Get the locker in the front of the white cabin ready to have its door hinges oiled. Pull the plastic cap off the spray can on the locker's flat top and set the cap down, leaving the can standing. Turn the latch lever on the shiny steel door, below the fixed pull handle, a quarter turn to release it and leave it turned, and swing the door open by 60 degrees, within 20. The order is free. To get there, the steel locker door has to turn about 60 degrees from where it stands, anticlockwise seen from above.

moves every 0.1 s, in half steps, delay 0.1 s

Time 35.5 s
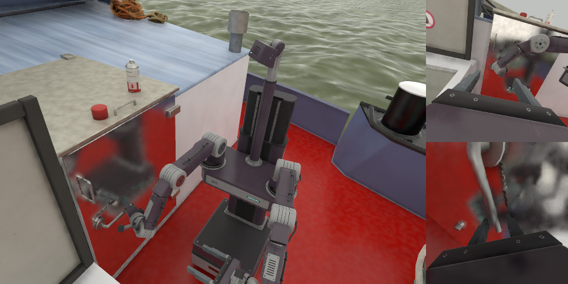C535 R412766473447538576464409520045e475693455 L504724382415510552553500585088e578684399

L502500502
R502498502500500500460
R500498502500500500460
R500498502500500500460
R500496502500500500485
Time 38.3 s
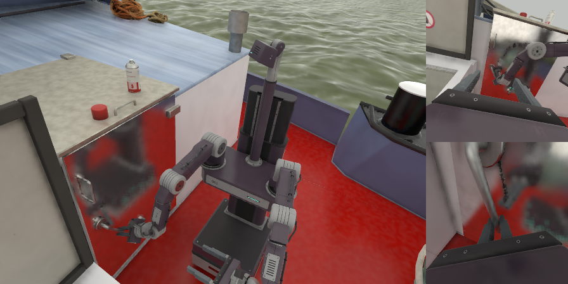C535 R402797455419552527504459591016e474704458 L504724382415510552553500585088e578684399

R472510455461498520500
R473506453461498520500
R473502453461498520500
R473498453461498520500
R472494455463498519500
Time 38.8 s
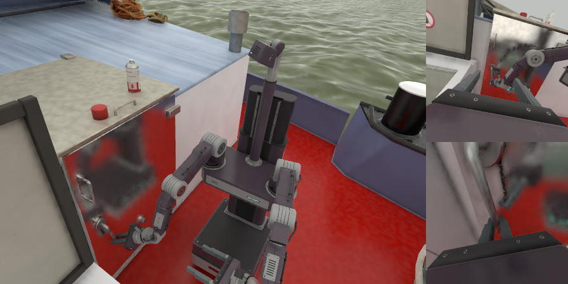C535 R396800445411544513508488599016e476714460 L503724382415510552553500585088e578684399

R477492462469498516500
R482490473476498513500
R487490482
hold
R493490493491500505500
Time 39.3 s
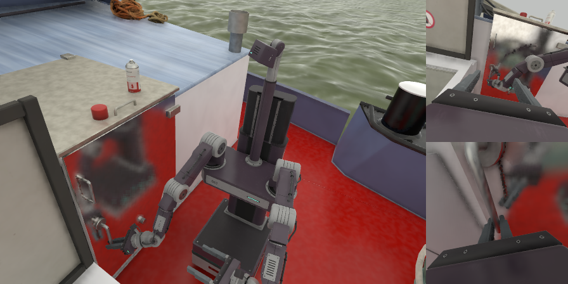C535 R394800440408539507508501600016e478720462 L504724382415510552553500585088e578684399

R493490493
hold
hold
R502498502500500500500
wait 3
R502498502500500500500
hold
hold
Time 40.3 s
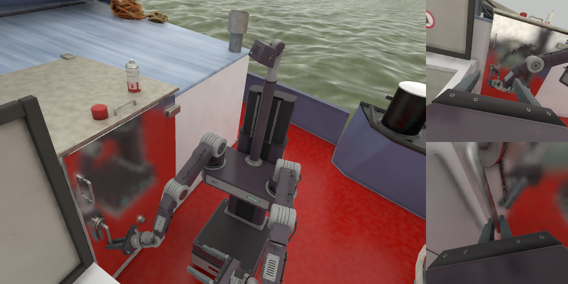C535 R394800440408539508509501600016e478720462 L504724382415510552553500585088e578684399

hold
R502498502500500500526
hold
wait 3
R509492497496500501500
R519482495
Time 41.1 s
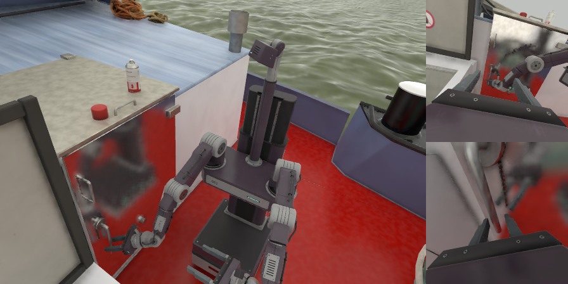C535 R394800440408539508509501600042e478720462 L504724382415510552553500585088e578684399

R533468497500500500500
R546452501505500497500
R540430500505500497500
R517408496
R499396494502502500500
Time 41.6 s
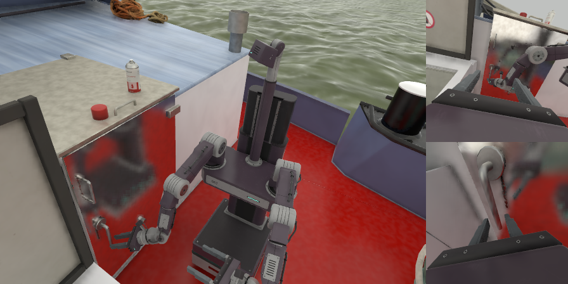C535 R402790439409540507508500600042e479704455 L504724382415510552553500585088e578684399

R495392495
R494392497
R496392497500502502500
R496390497
R496390497
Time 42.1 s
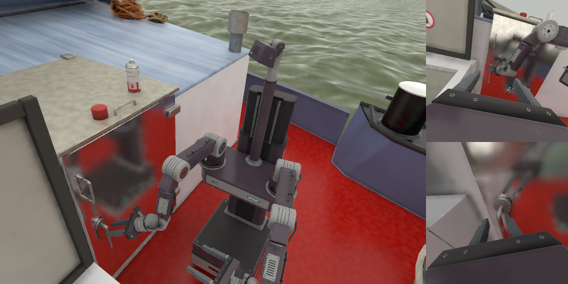C535 R402763437409540507508500600042e479677454 L504724382415510552553500585088e578684399

R498392500
R498392500502502502500
R498392500
R498394500500502502500
R498394500
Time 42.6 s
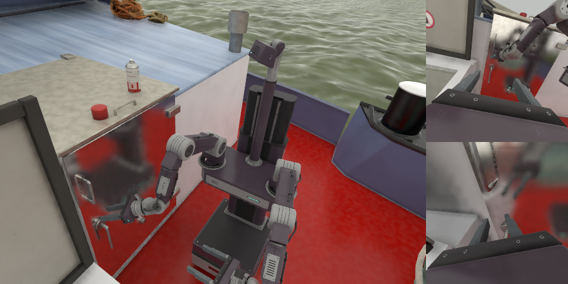C535 R401734436408539508508500600042e483654460 L504724382415510552553500585088e578684399

R498394500500502502500
R496392499
R494392499
R479418503
R459454504
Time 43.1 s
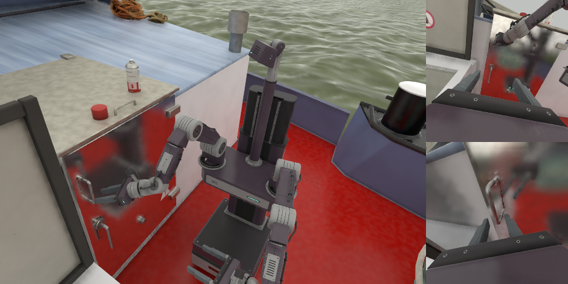C535 R400704436408539508509500600042e490637472 L504724382415510552553500585088e578684399

R449488504
R455506505
R473506504500500502500
R490502502
hold
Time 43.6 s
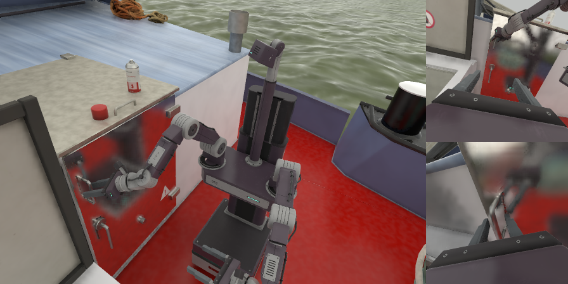C535 R390702437408538509510500600042e485639472 L503724382415510552553500585088e578684399

R502500502500500500460
R502500502500500500460
R502498502500500500460
R501498504500502500487
hold
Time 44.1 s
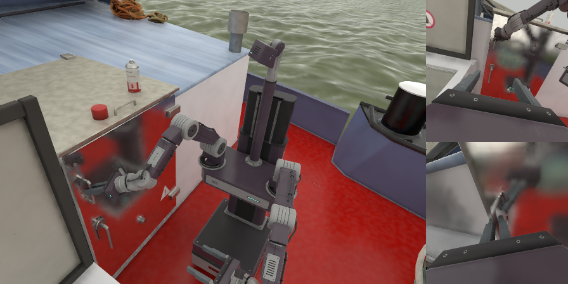C535 R390702436408538509510500600012e485639472 L504724382415510552553500585088e578684399

R501498504
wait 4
R519498497500496500500
R538498488500492500500
R564498475500488500500
R586498468500486500500
